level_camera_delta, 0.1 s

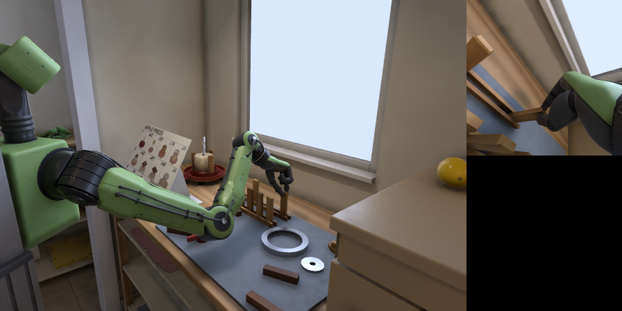R 173 420 974, 30 90 -32, 80 -5 60, 0, tips 15 37 123, 16 57 125, 6 44 68, -10 40 60. Camera 529, 0 28 96, 100 0 0

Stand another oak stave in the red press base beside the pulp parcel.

R500497500t500508498i501492497m500500497r500501497
